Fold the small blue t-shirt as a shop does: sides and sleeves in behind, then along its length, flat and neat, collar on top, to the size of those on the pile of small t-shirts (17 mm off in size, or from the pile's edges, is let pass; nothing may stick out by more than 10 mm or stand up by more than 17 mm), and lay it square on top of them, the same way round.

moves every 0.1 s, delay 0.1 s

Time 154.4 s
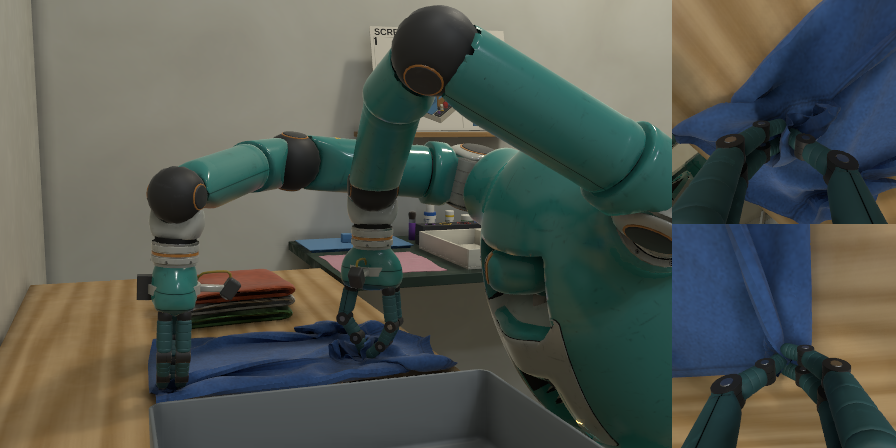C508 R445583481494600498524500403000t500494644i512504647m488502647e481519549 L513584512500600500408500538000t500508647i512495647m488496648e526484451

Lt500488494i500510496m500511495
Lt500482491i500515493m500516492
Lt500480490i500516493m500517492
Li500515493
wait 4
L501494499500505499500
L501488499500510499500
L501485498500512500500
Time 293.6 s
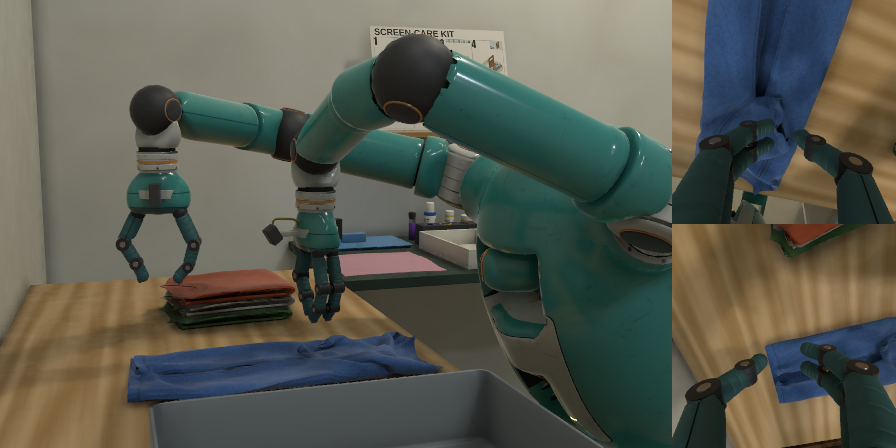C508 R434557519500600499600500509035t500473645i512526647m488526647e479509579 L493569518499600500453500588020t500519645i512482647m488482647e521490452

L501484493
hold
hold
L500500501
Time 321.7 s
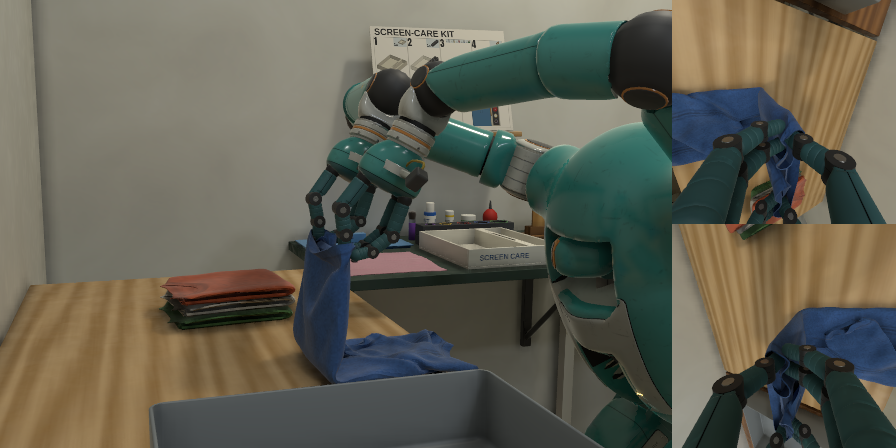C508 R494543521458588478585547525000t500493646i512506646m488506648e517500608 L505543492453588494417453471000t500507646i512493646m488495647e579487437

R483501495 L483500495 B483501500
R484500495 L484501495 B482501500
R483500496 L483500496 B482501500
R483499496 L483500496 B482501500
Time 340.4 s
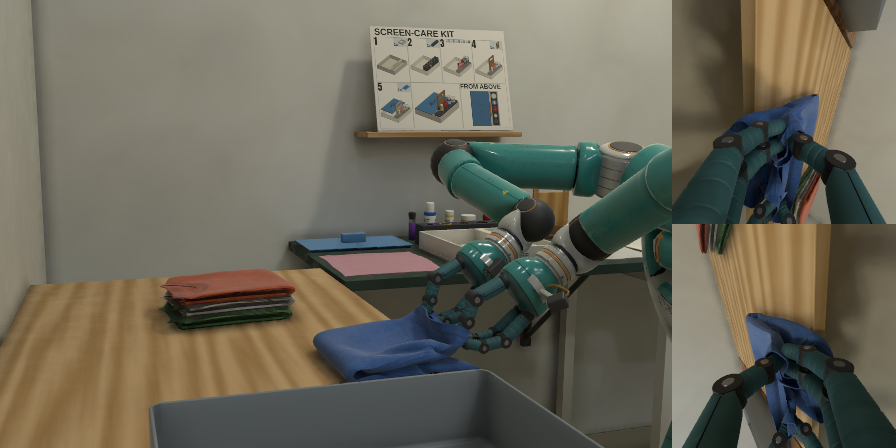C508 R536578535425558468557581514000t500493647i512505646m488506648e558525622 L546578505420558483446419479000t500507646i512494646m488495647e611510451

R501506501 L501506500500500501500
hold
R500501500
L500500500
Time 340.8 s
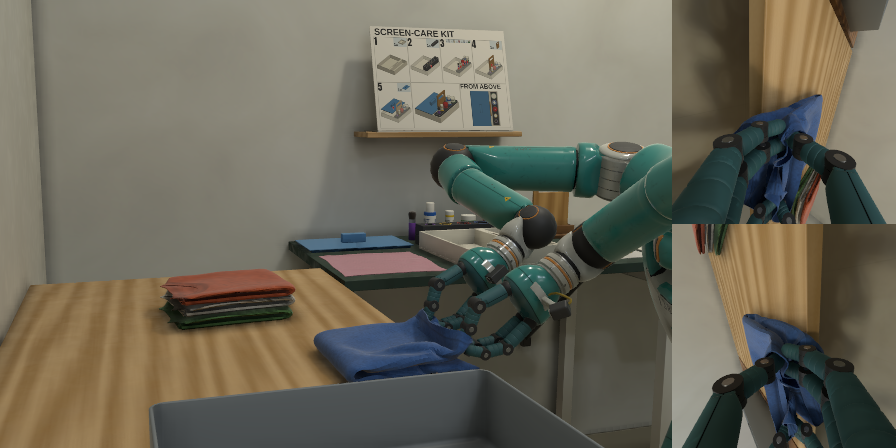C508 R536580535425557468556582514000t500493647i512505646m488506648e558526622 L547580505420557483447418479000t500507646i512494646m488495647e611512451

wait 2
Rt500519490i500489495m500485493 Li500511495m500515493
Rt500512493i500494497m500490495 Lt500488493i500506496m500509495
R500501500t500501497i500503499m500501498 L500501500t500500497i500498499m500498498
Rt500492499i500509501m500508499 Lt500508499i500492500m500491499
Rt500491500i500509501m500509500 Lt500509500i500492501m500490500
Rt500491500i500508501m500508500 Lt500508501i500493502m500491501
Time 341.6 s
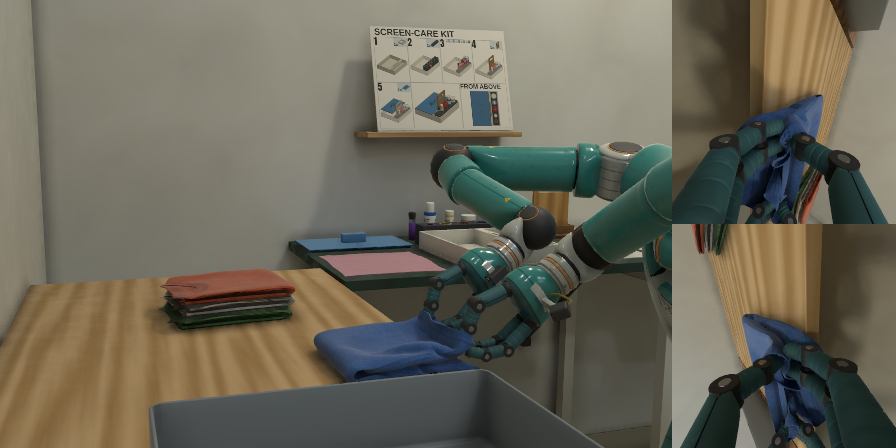C508 R536580535425557468556582514004t500489645i512511646m488510646e558526622 L547580505420557483447418479005t500511645i512489646m488490646e611512451

Rt500497500i500503500m500504500 Lt500503501i500497501m500496501
Rm500501500 Lm500499500
hold
R501500500t500502500i500498500m500498500 L501500500
R501501500t500505498i500496499m500496499 L501501500
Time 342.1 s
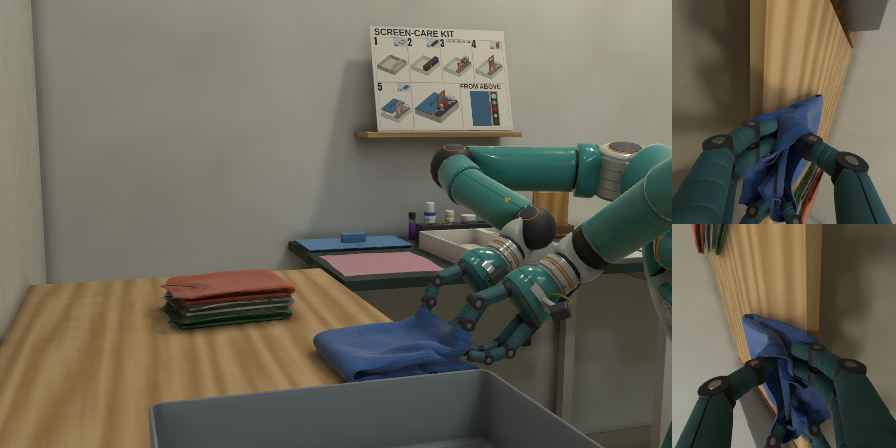C508 R537580535425557468556582514014t500484645i512515646m488515646e558526622 L547580505420557483447418479014t500516646i512485647m488485647e611512451

R501502500t500506498i500495499m500495499 L501501500
R501502501t500504499i500497499m500497499 L501502501
R502502501t500501500i500499500 L502502501
R502502501t500499501 L502502501
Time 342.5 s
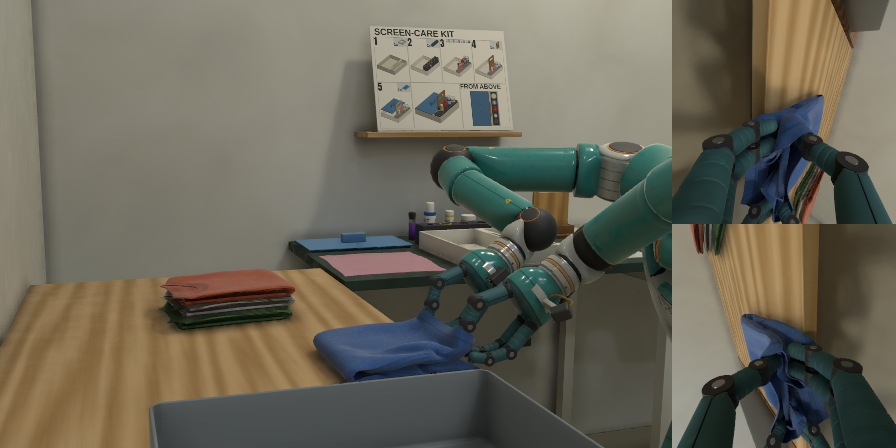C508 R537581535424557468556582514005t500489644i512511645m488511645e558527622 L548581505420557483447418479014t500516646i512485647m488485646e610512451

R503502501m500501501 L503502501
R504502501t500498501 L504503501e498499503
R505503501500500501500 L505504502499500500500
R506503502e500500496 L507503502
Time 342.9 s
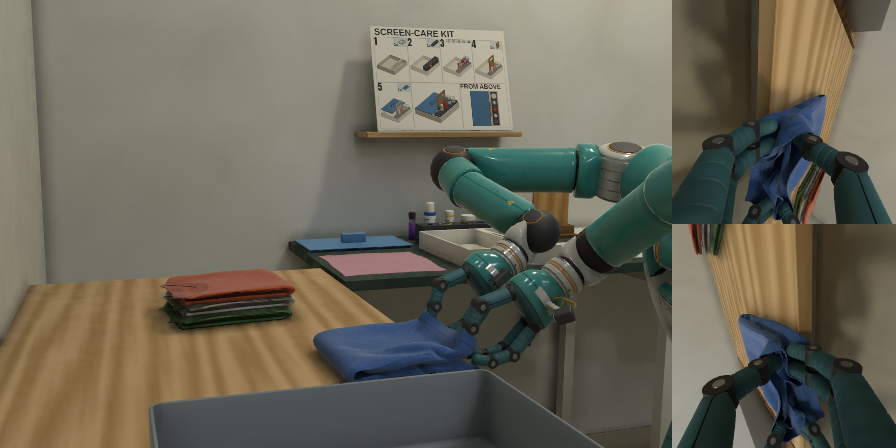C508 R539582536424557468556582514007t500487645i512511646m488512646e558528622 L549582506420557482447418479014t500516646i512485647m488485646e610512452

R507503502i500501501 L508503502500500501500
R508502502 L508503502
R509503503500501501500 L508503503
R509502503 L508502503t500503500i500497500m500496500
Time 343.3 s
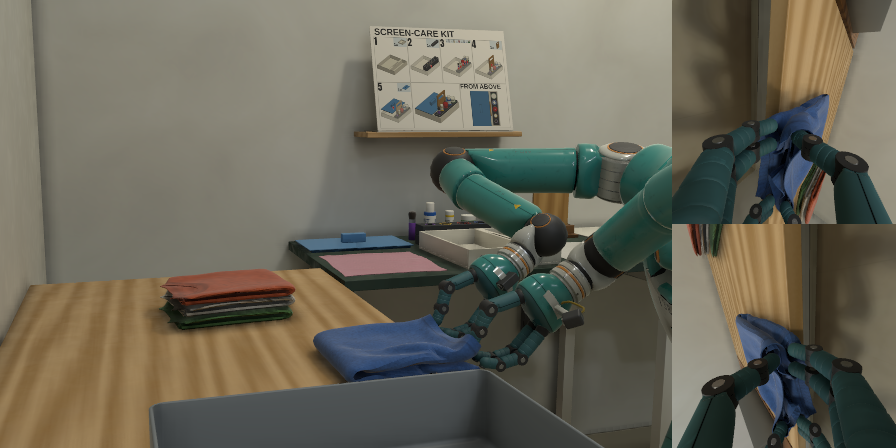C508 R542583537423556468555583513008t500487645i512512647m488512646e558528621 L553583507419556482447417479014t500516646i512485647m488485646e609514453

R509501502t500497500i500502500m500503500 L509501503t500508500i500492500m500492500
R508500503t500492501i500507500m500507500 L509500503
R509500503t500490500i500510500m500510500 L509500503
R510500503t500492500 L509500503
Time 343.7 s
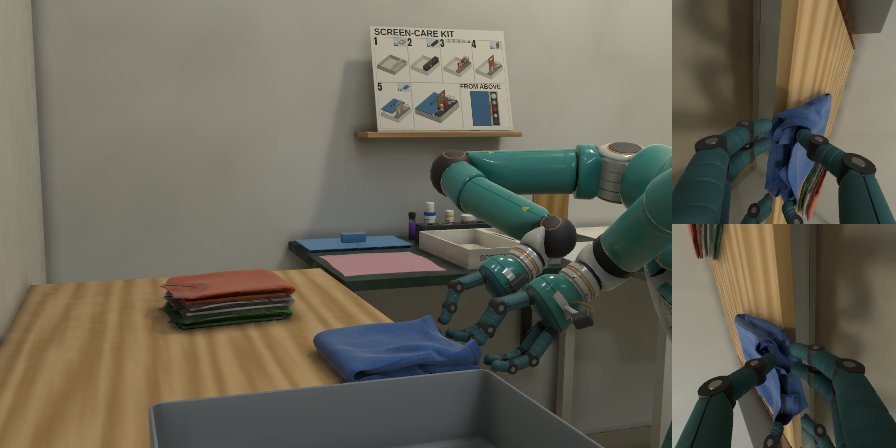C508 R546583538423555468554583513020t500480645i512518647m488518646e558529620 L556583508419556482447418479029t500524646i512478647m488478647e609515453

R510500503i500505500m500505500 L510500504e497499506
R511500503 L511500504
R511501503 L511500504
R511501503 L510500503
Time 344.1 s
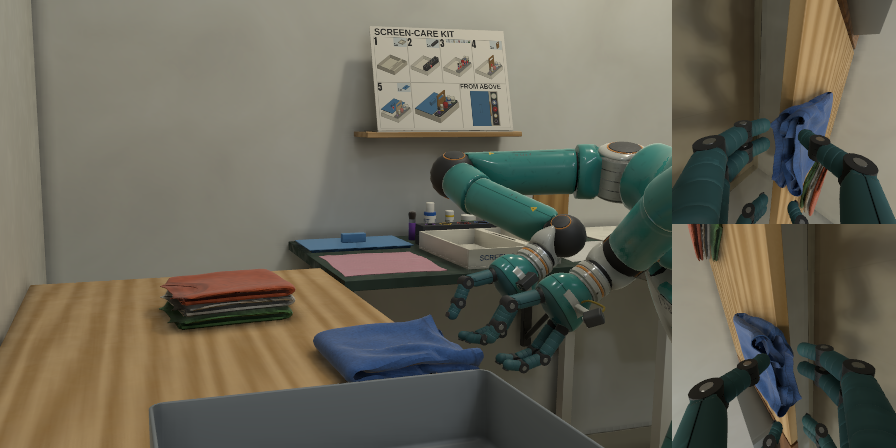C508 R551583539423555468554583513029t500476645i512523647m488522646e558530619 L561584510419556482447418479030t500524646i512477647m488477647e608515454

R507500502 L506500502
hold
L500500501
hold
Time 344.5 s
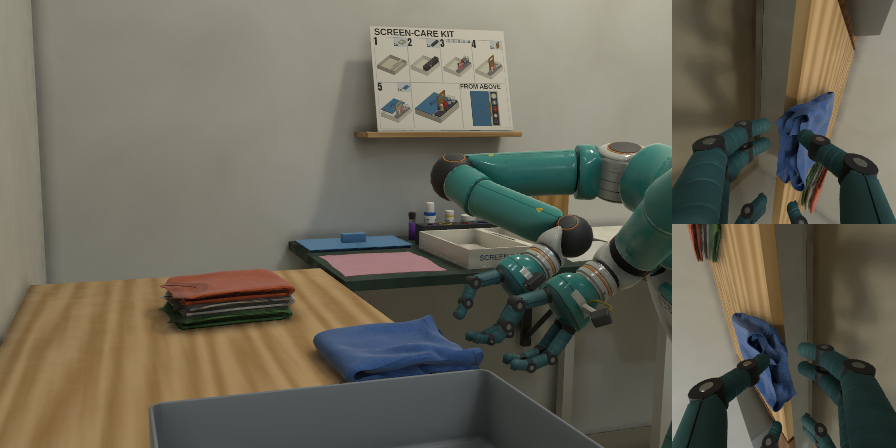C508 R552583540423555468554583513030t500476645i512523647m488523646e558531618 L563584510419556482447418479030t500524646i512477647m488477647e608516455

R499498500 L500498500
R498490502 L500490498
R497481504 L499481497
R496478504 L498478497
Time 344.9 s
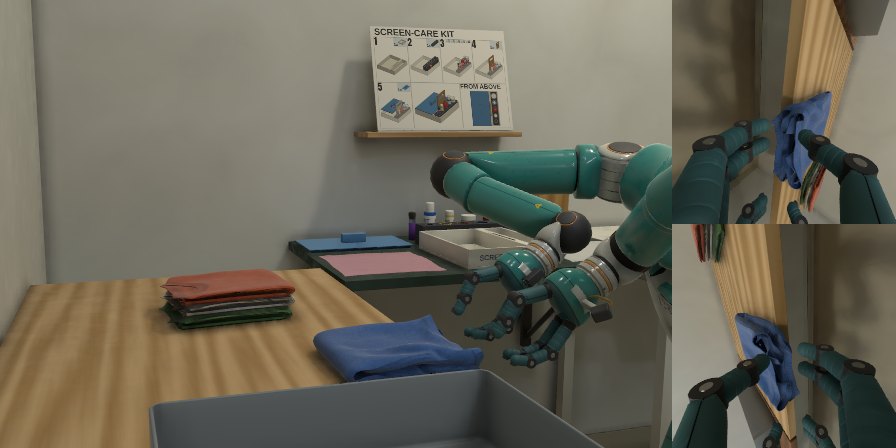C508 R552579540423556468554583513030t500476645i512523647m488523646e558528620 L562579510419556482447417479030t500524646i512477647m488477647e609513453

R494479504 L497479497e508482495
R493482503 L495481496e508483496
R492483501 L493484496e507487498
R492488500500499500500 L492488496
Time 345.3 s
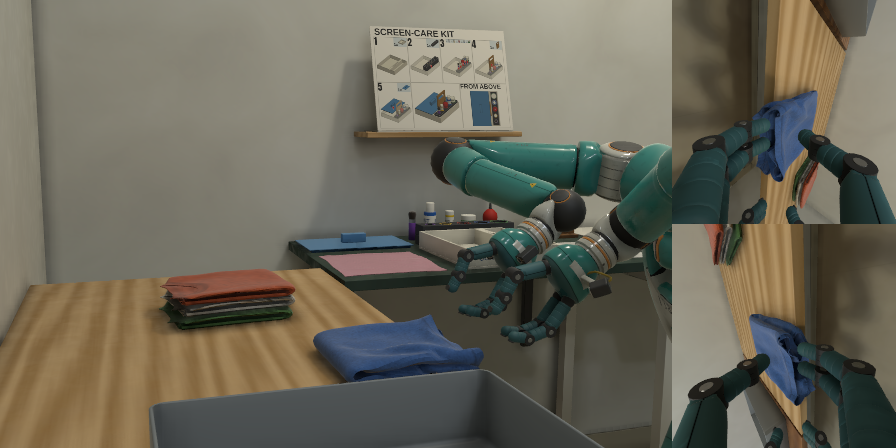C508 R549571542423556468555583513030t500476645i512523647m488523646e559522624 L561571508419556482447418479030t500524646i512477647m488477647e612506451

R490490499 L491490496500500501500
R486494496 L487493495
R481495494 L481495494
R476497492 L475496492
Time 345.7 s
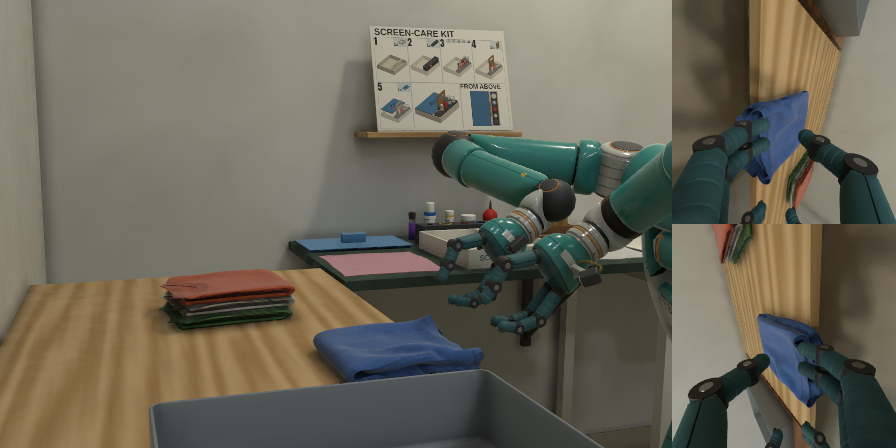C508 R543568540423556468554583513030t500476645i512523647m488523646e559519626 L555568506419555482448417479030t500524646i512477647m488477647e614505450

R471497490 L471497490e503497498
R469497490 L469498489e502497499
R470498491 L470498490
R476499492 L476499492
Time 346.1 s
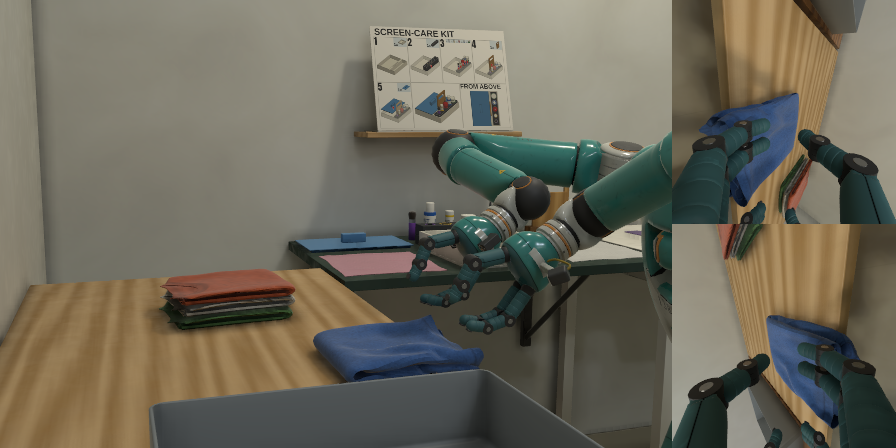C508 R530567536423556468555583513030t500476645i512523647m488523646e559519627 L542567502419555482448417479030t500524646i512477647m488477647e615504449

R483500494500500500500e500496495 L483500495500500500500
R491504497e500498497 L491504497
R496508499e499506499 L496509499
R498516500e499511497 L498516500
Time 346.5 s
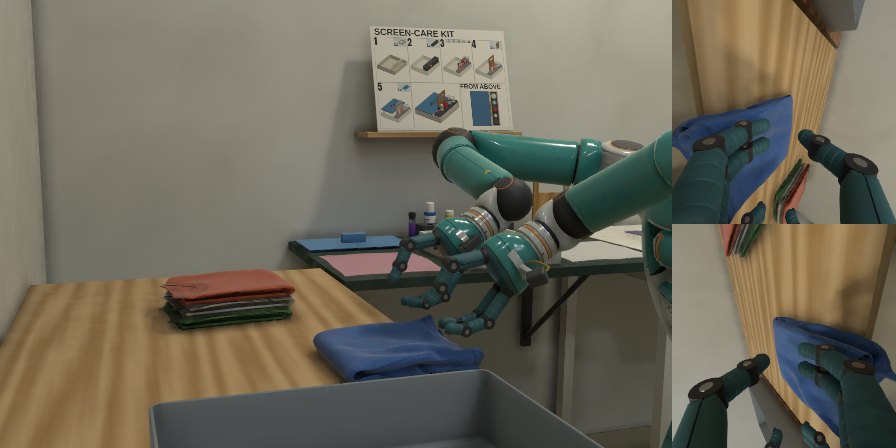C508 R525568534423556468554583513030t500476645i512523647m488523646e559519625 L537568500419555482448417479030t500524646i512477647m488477647e614506450

R498520500 L499520500
R498518499 L499517500
R500520500 L500520499
R500514500 L499514500
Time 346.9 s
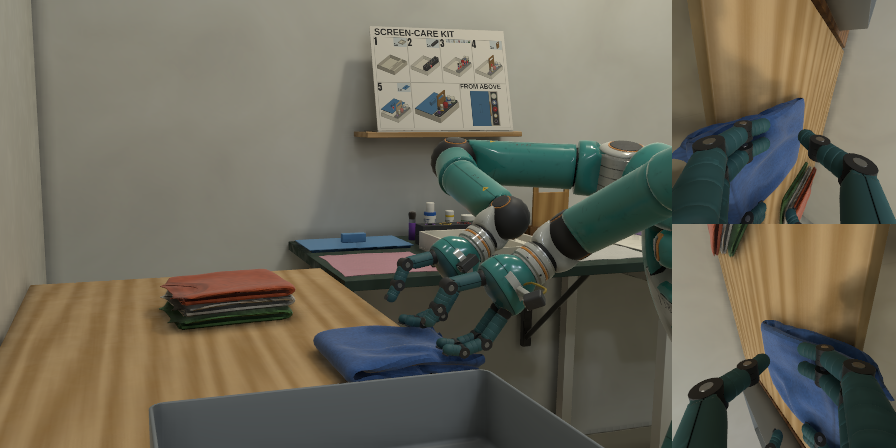C508 R525577534423556468554583513030t500476645i512523647m488523646e559524624 L536577500419556482448417479030t500524646i512477647m488477647e612511450

R500511500 L500511500
R500508500 L501508500
R500506500 L500506500e498500502
Ri500501500 L500504500
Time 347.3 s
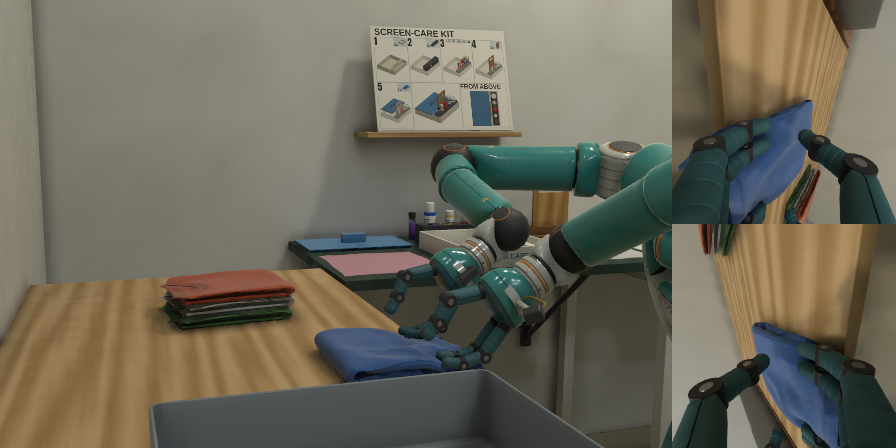C508 R525580534423555468554583513029t500476645i512522646m488521646e559527624 L536580500419555482448417479029t500524646i512478647m488478646e611513450

hold
Rm500503501 Li500498500m500497501
Ri500503501m500504501
Li500497500m500496501
Ri500504501m500504501
Rm500504501 Li500496501m500496501
Rm500505501 Lm500495501
hold
Ri500504500 Lm500495501
R500501500 L500501500i500496501
R500495499 L499495500m500495501
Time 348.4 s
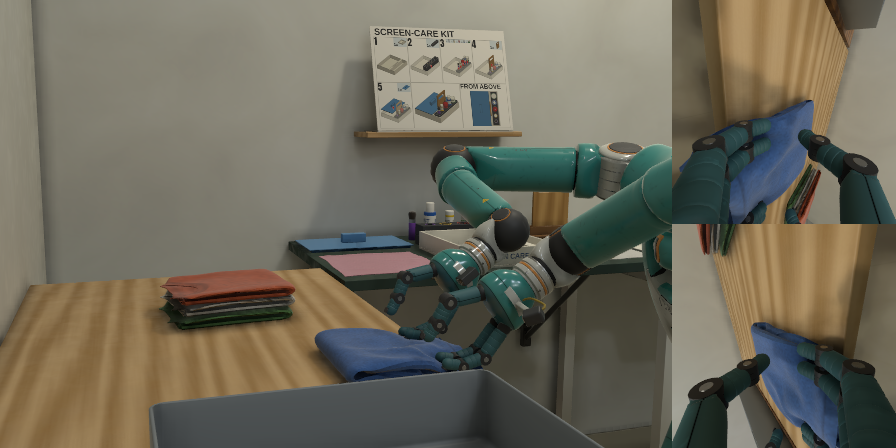C508 R525580534423556468554583513029t500476645i512523646m488522647e559527624 L536580500419555482448417479029t500524646i512478646m488478647e611513451

R499488499m500505501 L498488499
R497484499 L497484499
R496484499i500500501m500500499 L496484499i500499500m500499500
R494486499i500498500m500497499 L495486498i500502499m500502499
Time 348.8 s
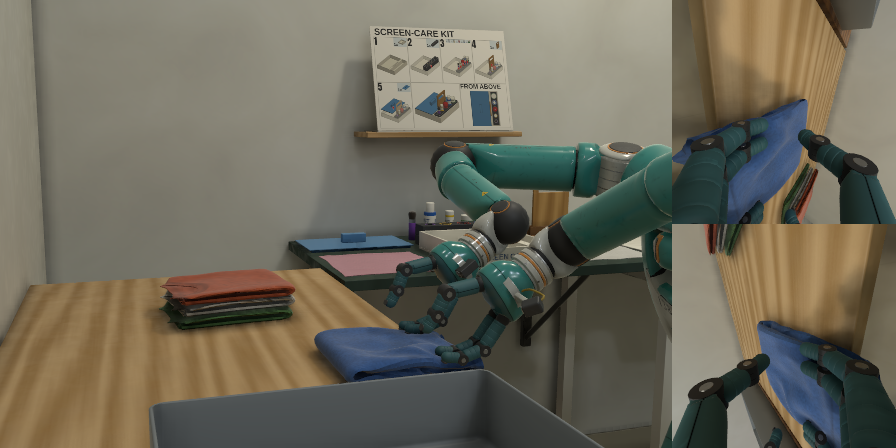C508 R524575534423556468555583513033t500476645i512526647m488527648e559523625 L536575500419556482448417479033t500524646i512474647m488474647e612510450

R492488498 L493487497m500503499
R489489496 L489488497e501491502
R487490495i500499500 L486490496i500501500
R485491495m500499500 L484491495
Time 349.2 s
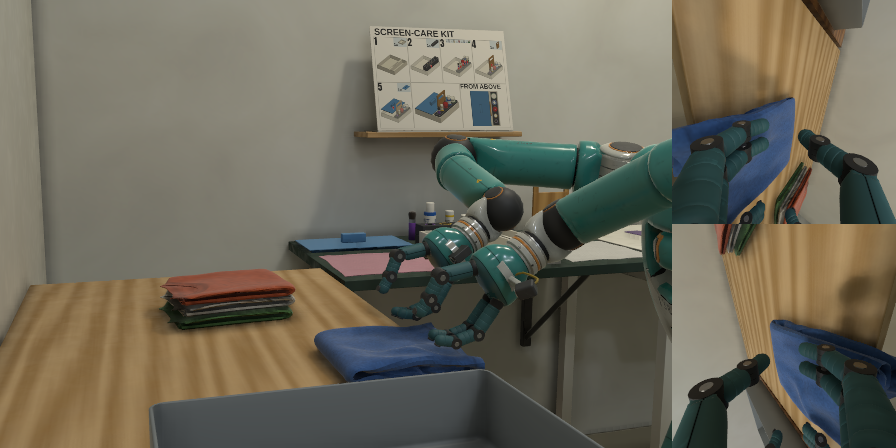C508 R520570533423556468554583513031t500476645i512524647m488524647e559520624 L532570499419555482448417479031t500524646i512476646m488476647e613506450

R485494495 L485493495
R490495497 L490495497
R496498499 L496498499
hold
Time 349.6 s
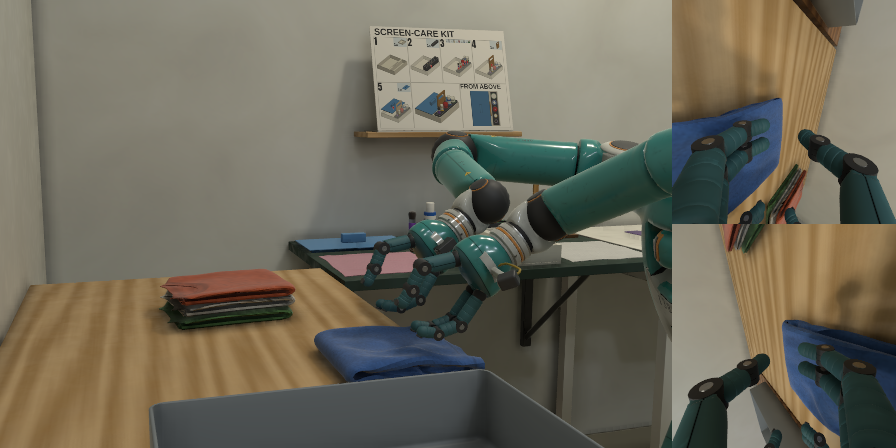C508 R515567531423556468555583513030t500476645i512523647m488523647e559520623 L527567497419556482448417479031t500524646i512477646m488476646e613506451

hold
R499511500 L500511499
R499521499 L499521499
R499523499 L499524500e494513503
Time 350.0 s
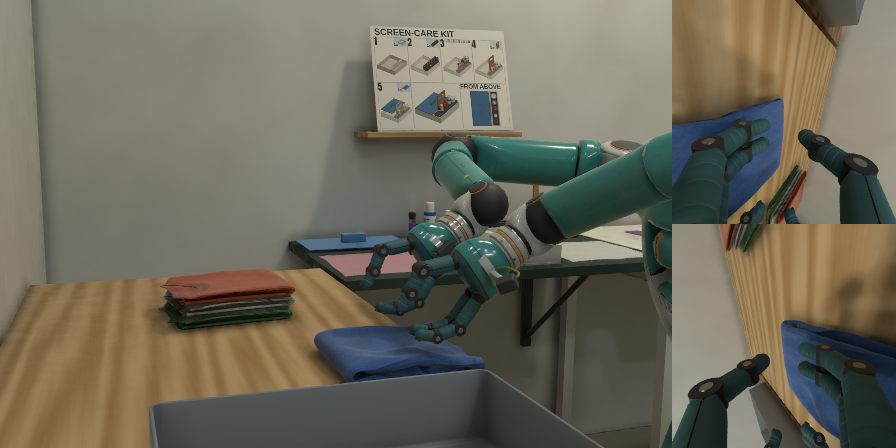C508 R515572531423556468555583513030t500476645i512523647m488523647e559522623 L526572497419556482448417479031t500524646i512477646m488476646e612509451

R499519500e499507497 L499519500e495508504
R500516500 L500516500
R500512499 L500513500
R500510500 L500510500
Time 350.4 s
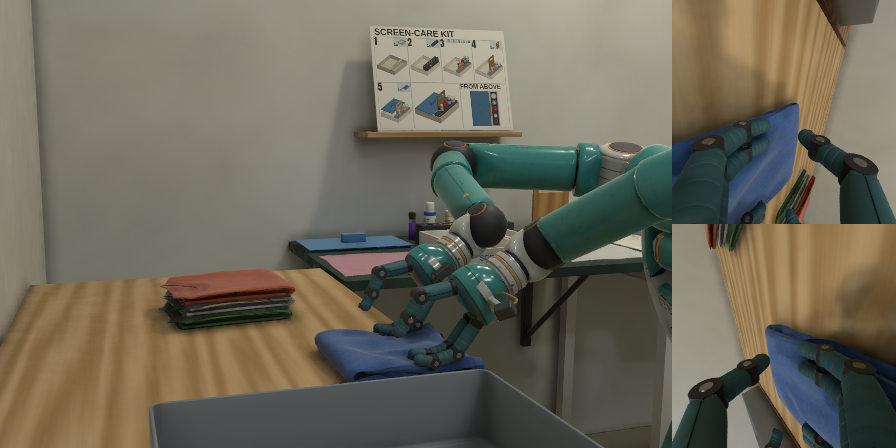C508 R514579531423555468554583513030t500476645i512523647m488523647e558525622 L526579497419555482448417479030t500524646i512477646m488477646e610513452

R500508501 L500508500
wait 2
Rm500502500 Lm500496501
R499501500i500503500 L500502500
R500495500m500503501 L500496500m500495502
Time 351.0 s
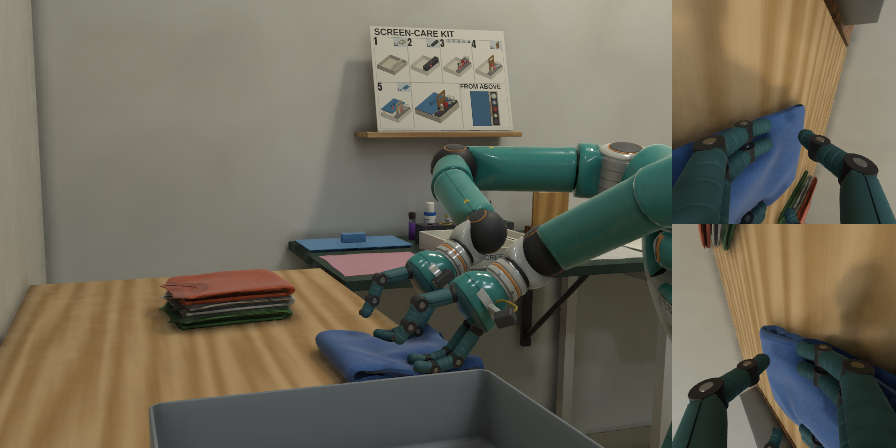C508 R514580531423555468554583513028t500476645i512521646m488521646e558526622 L526580497419555482448417479028t500524646i512478646m488480646e610514452

R499489500m500504501 L499490500i500498501
R498486500i500503501 L498486499m500495502
R496486499m500501500 L497486499m500497500
R494487498i500499500m500499500 L494486498i500500499m500500499
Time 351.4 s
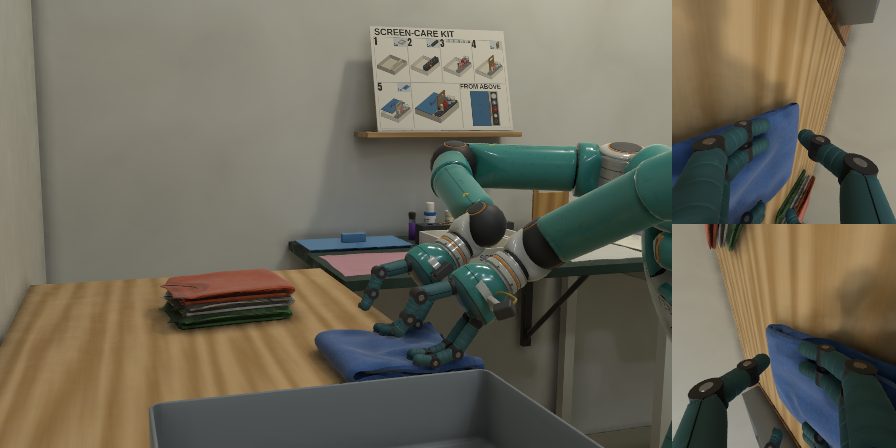C508 R514576531423556468554583513031t500476645i512524647m488524647e558523622 L526576497419556482448417479031t500524646i512476647m488475648e611511451

R492489497 L491488497m500502499e500492503
R490491497 L490491496e500491503
R489495496 L489495496e499495503
R488501496 L488502496e497502503
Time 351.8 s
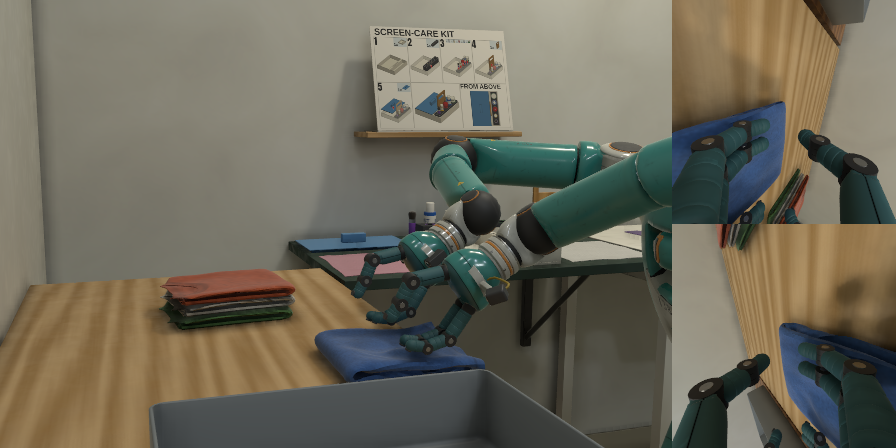C508 R510571530423555468554583513030t500476645i512523647m488523647e558521621 L522571496419555482448417479031t500524646i512477646m488476647e611508452

R487509496 L487510496e495510503
R488513496 L488512497e495510503
R490516497 L490514497
R495514498 L495514498
